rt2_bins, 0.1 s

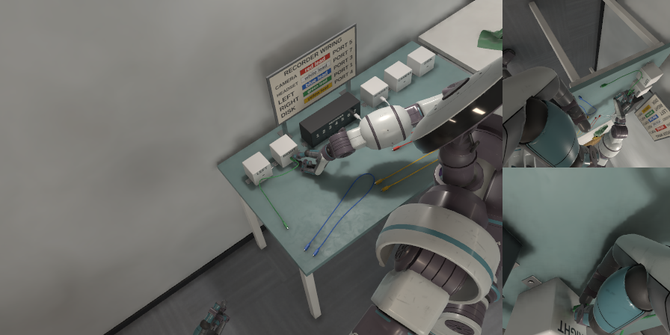R 674 -267 45, 98 12 -18, -20 26 -95, 0, tips 23 46 153, 25 69 155, 9 55 79. L 539 433 215, -4 -91 41, -3 41 91, 11, tips 21 -36 153, 23 -80 155, 9 -54 93. Base. Camera -31 666 1560, 45 -43 -79, -83 -52 -19

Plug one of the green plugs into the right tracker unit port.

0 127 129 128 128 128 128 255 128 127 129 128 130 129 128 128 128 128 128 128 128 128 128 232 128 128 128 128 128 128 128 128 128 128 128 128
